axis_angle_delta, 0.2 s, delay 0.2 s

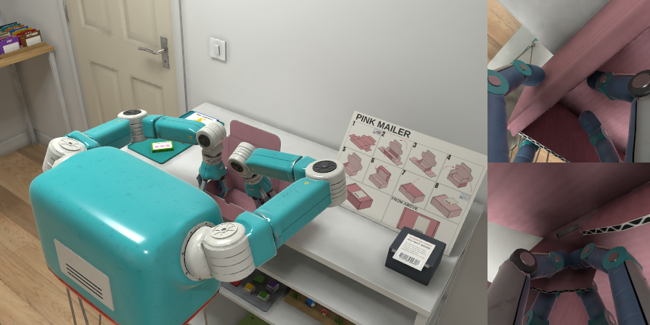R 476 -83 35, 36 -18 -92, -16 95 -25, 0, tips 0 -7 121, 9 0 119, 0 6 122, -6 0 122. L 401 74 46, 0 0 -100, 100 4 0, 52, tips 0 30 121, 35 0 122, 0 -35 122, -22 0 119. Base. Camera -483 -709 968, 66 50 -56, 61 -79 1

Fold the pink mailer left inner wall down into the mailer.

right position: -0.6 0.0 -1.5; rotation: 0.01 1.00 0.03 1.8; gripper: 0.0; thumb: 0.0 2.5 -1.9; index: -2.6 0.0 -2.3; middle: 0.0 -3.4 -3.4; ring: 3.5 0.0 -3.3
left position: -0.5 0.8 -0.5; rotation: 0.82 0.55 -0.13 1.1; gripper: 2.9; thumb: 0.0 -0.6 -0.3; index: -2.0 0.0 -0.6; middle: 0.0 2.1 -0.6; ring: 0.7 0.0 -0.4
base: 0.0 0.0 0.0
